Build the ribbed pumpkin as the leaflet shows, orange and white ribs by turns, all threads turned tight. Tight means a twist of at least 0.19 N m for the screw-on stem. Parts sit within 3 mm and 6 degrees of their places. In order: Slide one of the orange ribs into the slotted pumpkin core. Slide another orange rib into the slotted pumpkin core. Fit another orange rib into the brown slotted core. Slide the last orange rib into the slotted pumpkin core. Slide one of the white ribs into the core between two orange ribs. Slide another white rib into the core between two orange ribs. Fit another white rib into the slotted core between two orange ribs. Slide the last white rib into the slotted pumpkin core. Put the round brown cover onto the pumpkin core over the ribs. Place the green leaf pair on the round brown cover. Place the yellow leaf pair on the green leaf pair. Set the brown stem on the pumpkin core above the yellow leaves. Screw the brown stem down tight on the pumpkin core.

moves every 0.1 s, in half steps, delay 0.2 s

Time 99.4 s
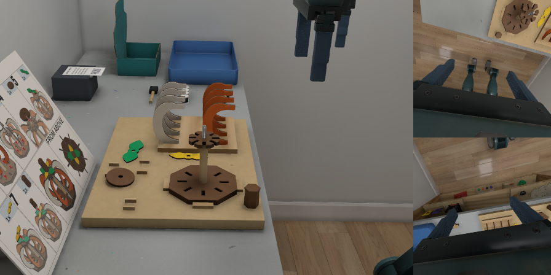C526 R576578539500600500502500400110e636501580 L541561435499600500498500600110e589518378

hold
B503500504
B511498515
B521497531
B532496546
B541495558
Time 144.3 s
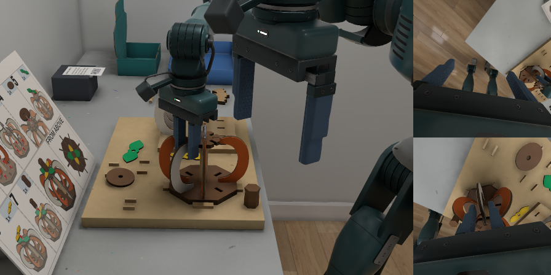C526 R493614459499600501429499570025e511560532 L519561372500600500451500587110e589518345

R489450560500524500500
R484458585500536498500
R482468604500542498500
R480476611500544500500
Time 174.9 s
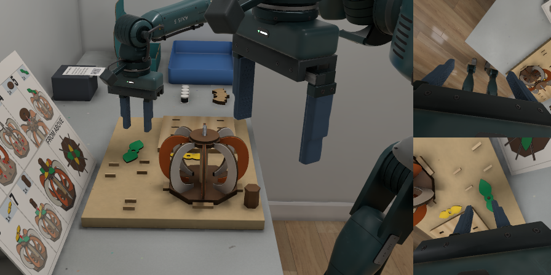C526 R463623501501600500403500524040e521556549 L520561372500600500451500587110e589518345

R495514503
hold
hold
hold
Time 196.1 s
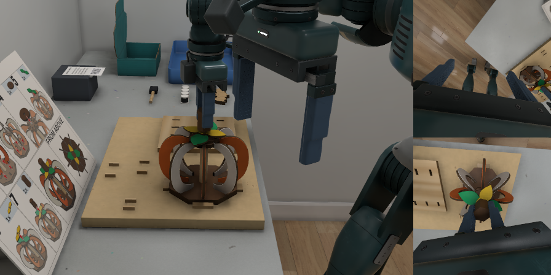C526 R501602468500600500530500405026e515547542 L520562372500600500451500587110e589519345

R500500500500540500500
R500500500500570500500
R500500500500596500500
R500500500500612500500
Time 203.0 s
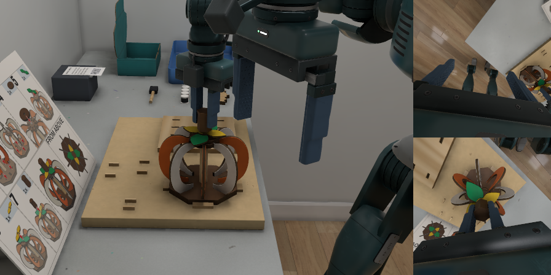C526 R501602467500600501574500433026e515547542 L520561372500600500451500587110e589518345

R500500500500612500500
R500500500500612500500e500496502
R500500500500612500500
R500500500500612500500
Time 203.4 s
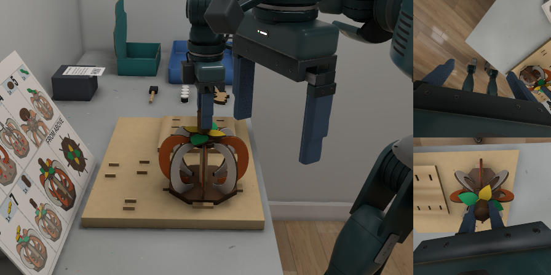C526 R501602467500600500512500401026e515548542 L520561372500600500451500587110e589518345

R500500500500612500500
R500500500500612500500
R500500500500612500500e500498502
R500500500500612500500
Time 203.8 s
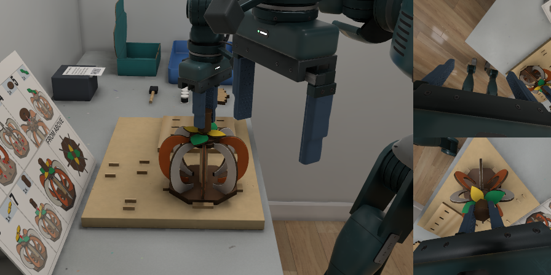C526 R501602467500600500437500423026e515548542 L520561372500600500451500587110e589518345

R500500500500614500500
R500500500500614498500
R500500500500612498500
R500500500500612500500e500498502
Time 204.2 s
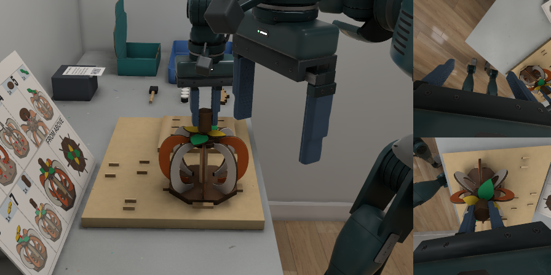C526 R501602467500600500400500492026e515548542 L520562372500600500451500587110e589518345

R500500500500612500500
R500500500500612498500
R500500500500612498500
R502500500500612500500e498494500
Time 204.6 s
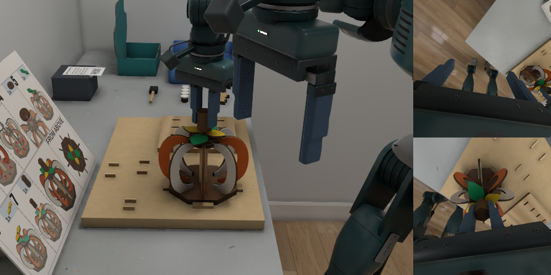C526 R501602467500600501425499566026e515548542 L519561372500600500451500587110e589517345

R502500500500612500500
R500500500498614498500
R500500500498614500500
R500500500500612500500
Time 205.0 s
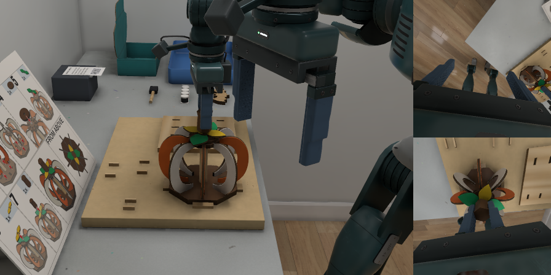C526 R501602467500600501496499600026e515548542 L520562372500600500450500587110e589519345

R500500500500610500500
R500500500500596500500
R500500500500574500500
R500500500500546500500
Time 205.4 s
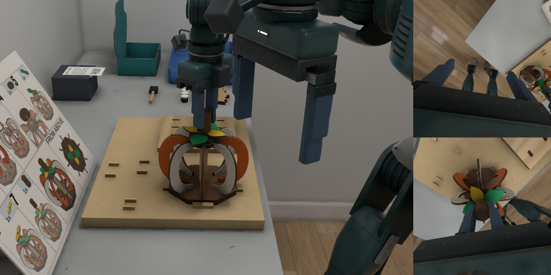C526 R501602467500600501569499572026e515548542 L519561372500600500451500587110e589518345

hold
hold
hold
hold
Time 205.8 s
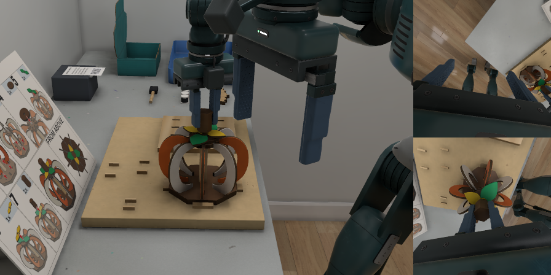C526 R501602467500600501590499543026e515549542 L519562372500600500451500587110e589518345

hold
R502500502
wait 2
R500500502500500500516
hold
R500500500
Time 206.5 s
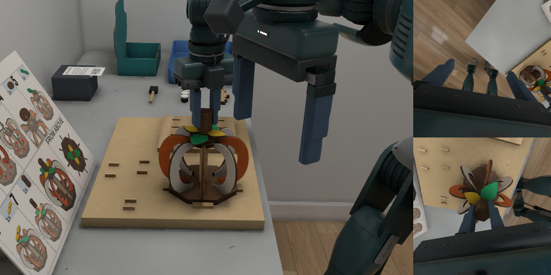C526 R501602468500600501590500543026e515549542 L519562372500600500451500587110e589518345

hold
hold
R500500500500484500500
R500500500500462500500
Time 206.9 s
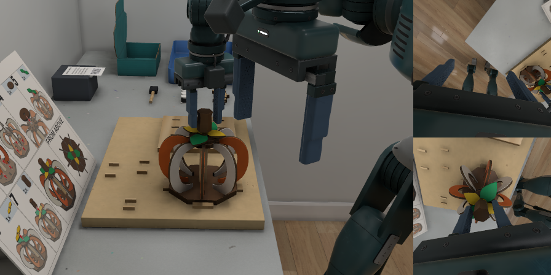C526 R501602468500600501590500543042e515549542 L520561372500600500451500587110e589518345

R500500500500432500500
R500500500500406500500
R500500500500392500500
R500500500500388500500
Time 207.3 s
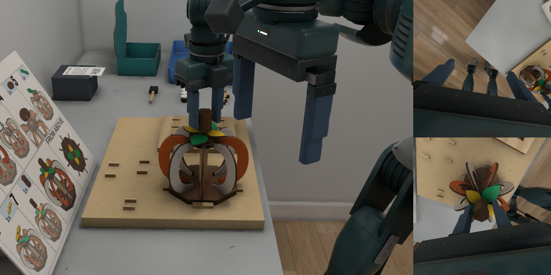C526 R501602468500600501576500565042e515549542 L520561372500600500451500587110e589518345

R500500500500388500500e500496502
R500500500500388500500
R500500500500388500500
R500500500500388500500
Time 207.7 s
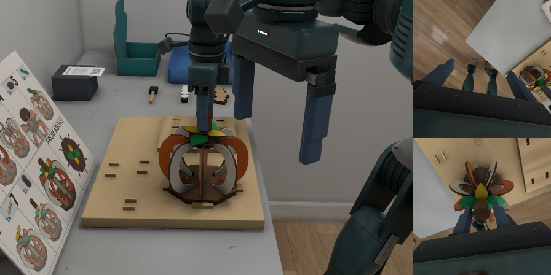C526 R501602468500600501508499600042e515549542 L519561372500600500451500587110e589518345

R500500500500388500500
R500500500500388500500e501496504
R500500500500388500500
R500500500500388500500
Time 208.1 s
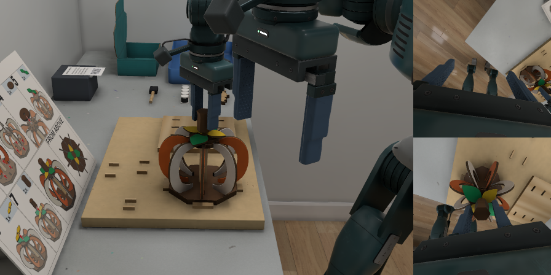C526 R501602468500600501434499575042e515549542 L520562372500600500451500587110e589518345

R500500500500388500500
R500500500500388500500
R500500500500388500500e501496504
R500500500500388500500
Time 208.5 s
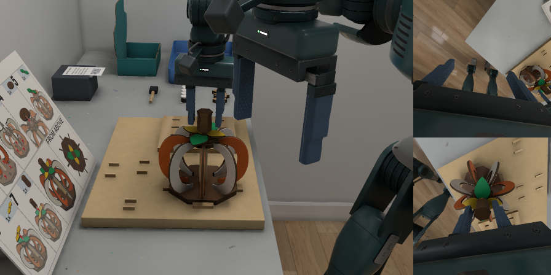C526 R501602468500600501400500504042e515549542 L520562372500600500451500587110e589518345

R500500500500388500500
R500500500500388500500
R500500500500388500500e500496502
R500500500500388500500
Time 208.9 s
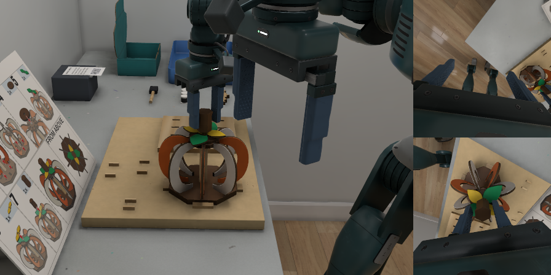C526 R501602468500600501428500431042e515548542 L520562372500600500451500587110e589518345

R500500500500388500500
R500500500500388500500
R500500500500388500500
R500500500500388500500e500496502
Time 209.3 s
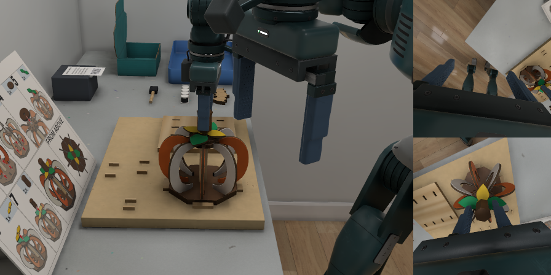C526 R501602468500600500499500400042e515548542 L520561372500600500451500587110e589518345

R500500500500402500500
R500500500500426500460
R500500500500456500460
R500500500500482500465
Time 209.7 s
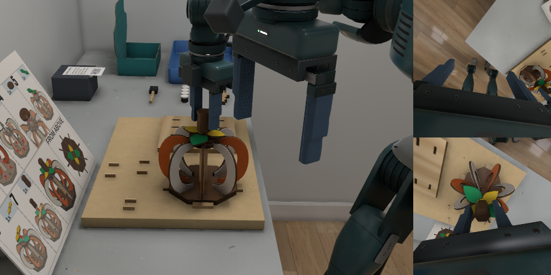C526 R501602468500600500569500428042e515548542 L520561372500600500451500587110e589518345

hold
hold
R500500500500516500500
R500500500500538500500
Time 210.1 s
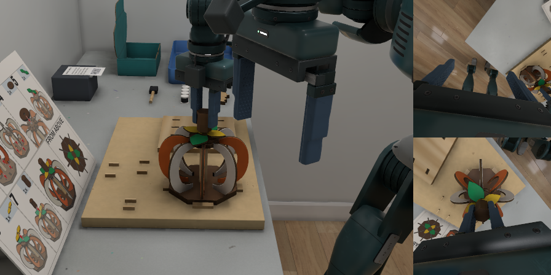C526 R501602468500600500582500443026e515548542 L520562372500600500451500587110e589518345

R500500500500568500500
R500500500500594500500
R500500500500608500500e497494497
R500500500500612500500
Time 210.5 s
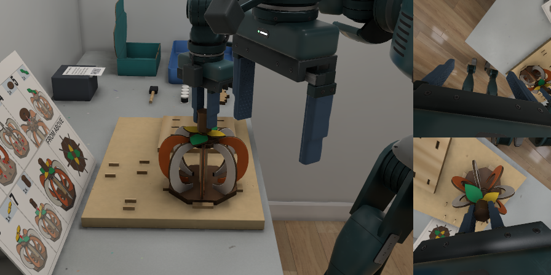C526 R501602468500600500565500424026e515548542 L520561372500600500451500587110e589518345

R498500502500612500500
R498500502500612500500
R500500502502614500500
R500500502502614500500
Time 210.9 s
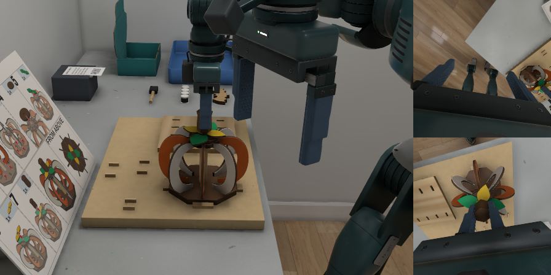C526 R501602467500600500492500400026e515548542 L519561372500600500451500587110e589519345

R500500502502612500500
R500500502500612500500
R500500502500612500500e500494498
R500502502502612498500
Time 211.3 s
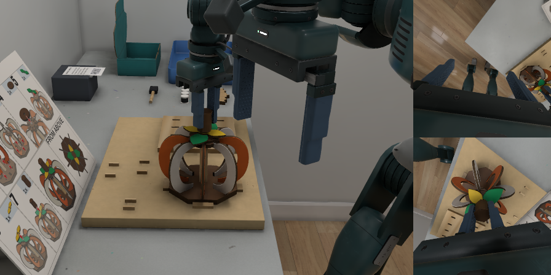C526 R501602467500600500422500437026e515549542 L519562372500600500451500587110e589519345

R500502502502612498500
R500502502502612498500
R500502502500612500500
R502502502500614500500
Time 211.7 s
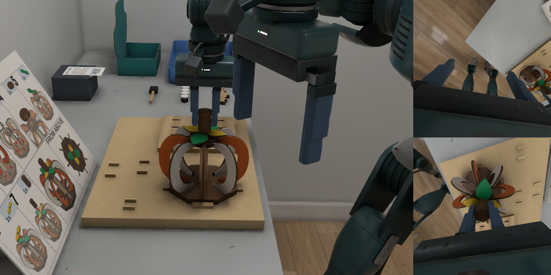C526 R501602467500600500401500512026e515548542 L520562372500600500451500587110e589519345

R502502502500614500500
R502502502500612498500e500494498
R502502502500612498500
R502502500500612498500
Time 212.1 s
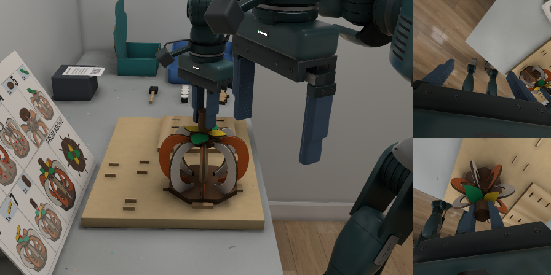C526 R501602468499600500440499580026e515549542 L519562372500600500451500587110e589519345

R502502500500612498500
R502502500500612500500
R502502500500612500500
R502502500500612500500
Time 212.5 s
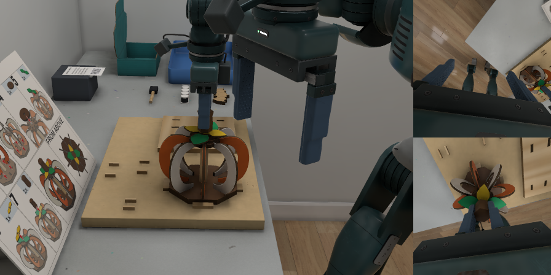C526 R501602468500600500516500599026e515549542 L519562372500600500451500587110e589519345

R500502500500596500500
R500502500500574500500
R500500500500544500500
R502500500500518500500
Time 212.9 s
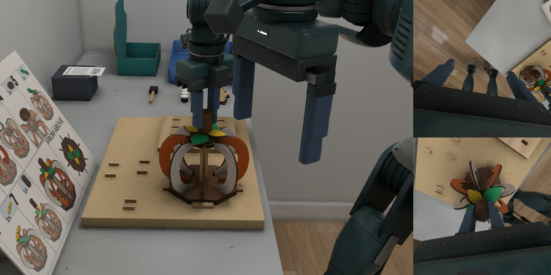C526 R501602468500600501580500560026e515549542 L519561372500600500451500587110e589519345

R502500500500504500500
hold
R500500500500500500516
hold
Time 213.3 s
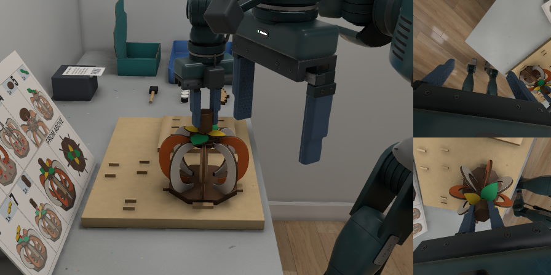C526 R501602468500600500590500543026e515550542 L519562372500600500451500587110e589519345

hold
hold
hold
R500500500500484500500
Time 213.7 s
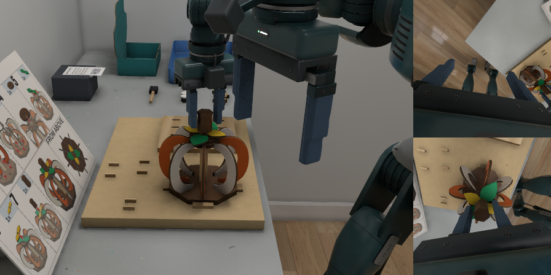C526 R501602468500600500590500543042e515550542 L520561372500600500451500587110e589519345

R500500500500462500500e500492502
R500500500500432500500
R500500498500406500500
R500500500500392500500
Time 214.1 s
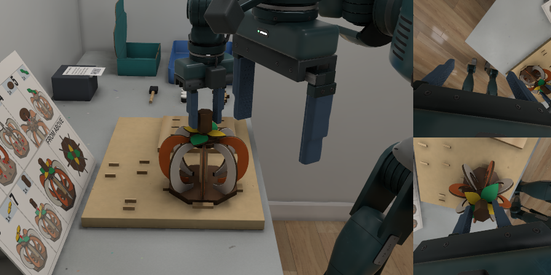C526 R501602468500600500585500553042e515549542 L519561372500600500451500587110e589519345

R500500500500388500500
R500500500500388500500
R500500500500388500500e500496502
R500500500500388500500
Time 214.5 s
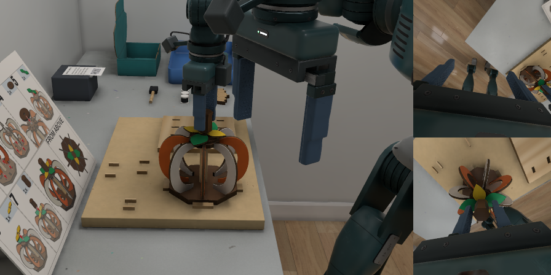C526 R502602468500600501518499598042e515549542 L520562372500600500451500587110e589518345

R500500500498388500500
R500502500500388500500
R500500500500388502500
R500500500500388500500e498492500
